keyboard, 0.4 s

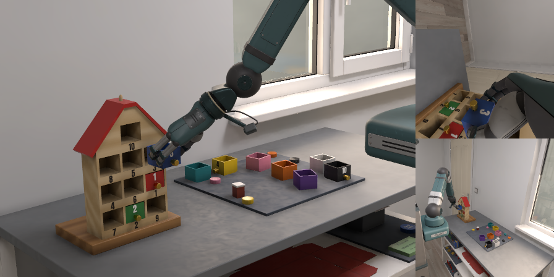R -95 426 1447, -44 73 53, -72 7 -69, 47, tips 15 16 124, 21 78 126, 4 78 125. Base. Camera 638, -1 26 97, 100 3 0

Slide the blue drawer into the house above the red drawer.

> a1 f12 w19 e1 x15
